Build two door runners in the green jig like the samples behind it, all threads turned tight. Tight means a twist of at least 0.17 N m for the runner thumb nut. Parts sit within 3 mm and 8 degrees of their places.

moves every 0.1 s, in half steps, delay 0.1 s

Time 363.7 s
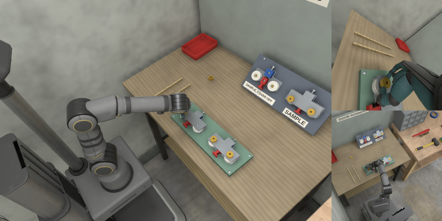C550 R485707415500600499506501600016t513519590i514559592m505538553e415638368

R501500498502354501500m500500505e616544521
R501500498499356502500m500499504
R501500498499374502500m500499504
R501500498499400502500
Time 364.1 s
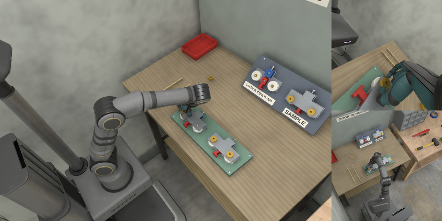C550 R485707415501600500430501571016t514519590i514559592m505537559e434644371

R500500500500436500500
hold
R500498500500488500500
hold
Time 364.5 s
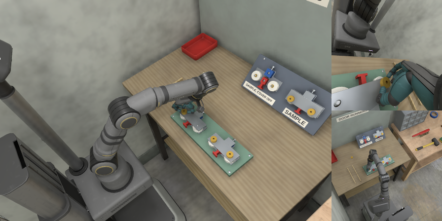C550 R485707415500600500406500533016t514519590i514559592m505537562e442649375

hold
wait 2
Rt500504500i500495500
R500500500500502500500t500505500
R500500500500510500500
